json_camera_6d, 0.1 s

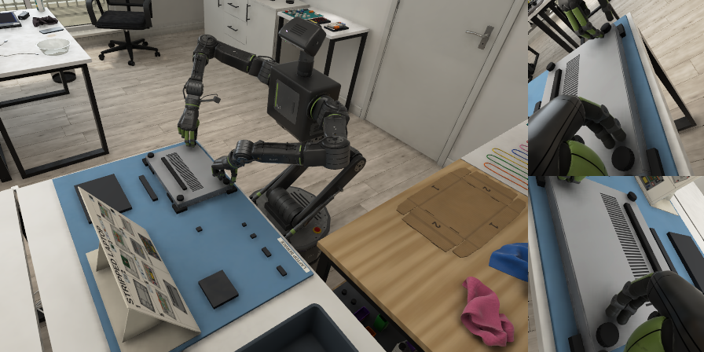R -309 -153 1557, -7 77 64, -17 62 -76, 36, tips 15 21 124, 24 72 126, 6 72 125, -10 41 65, -21 39 59. L -143 14 1376, -7 77 64, 73 47 -49, 35, tips 15 -21 124, 24 -72 125, 6 -72 125, -10 -40 65, -22 -39 59. Base. Camera 954, 7 -77 -64
{"right": {"position": [-0.309, -0.153, 1.557], "rotation": [0.983, 0.162, -0.088, -0.171, 0.621, -0.765], "gripper": 0.036, "thumb": [0.015, 0.021, 0.124], "index": [0.024, 0.072, 0.126], "middle": [0.006, 0.072, 0.125], "ring": [-0.010, 0.041, 0.065], "little": [-0.021, 0.039, 0.059]}, "left": {"position": [-0.143, 0.014, 1.376], "rotation": [0.675, -0.434, 0.597, 0.735, 0.470, -0.489], "gripper": 0.035, "thumb": [0.015, -0.021, 0.124], "index": [0.024, -0.072, 0.125], "middle": [0.006, -0.072, 0.125], "ring": [-0.010, -0.040, 0.065], "little": [-0.022, -0.039, 0.059]}, "base": [0.000, 0.000, 0.000]}

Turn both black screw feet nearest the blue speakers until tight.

{"right": {"position": [-0.309, -0.153, 1.557], "rotation": [0.992, -0.015, 0.126, 0.106, 0.643, -0.758], "gripper": 0.036, "thumb": [0.015, 0.022, 0.124], "index": [0.024, 0.072, 0.126], "middle": [0.006, 0.072, 0.125], "ring": [-0.010, 0.040, 0.066], "little": [-0.021, 0.039, 0.059]}, "left": {"position": [-0.144, 0.012, 1.376], "rotation": [0.454, -0.545, 0.705, 0.888, 0.337, -0.312], "gripper": 0.035, "thumb": [0.015, -0.021, 0.124], "index": [0.024, -0.072, 0.125], "middle": [0.006, -0.071, 0.125], "ring": [-0.010, -0.040, 0.066], "little": [-0.021, -0.039, 0.058]}, "base": [0.000, 0.000, 0.000]}
